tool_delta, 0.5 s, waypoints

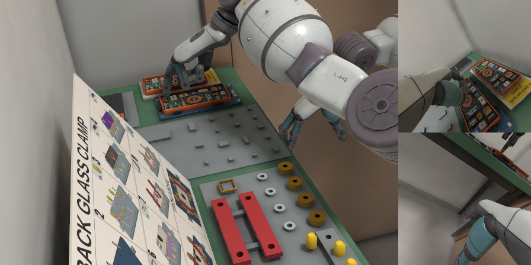R 226 730 1050, 9 100 2, -99 9 -4, 119, tips 21 -14 152, 30 130 154, 6 130 154. L -60 519 992, 0 100 -1, 100 0 4, 0, tips 45 -96 117, 40 -135 150, 7 -50 80. Base. Camera 1407, -6 54 84, 99 11 0

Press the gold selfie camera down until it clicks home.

R499499500499500501500t500500500i500500500m500500500 L499498511500501502500t500499500i500500500m500500500 B500500500
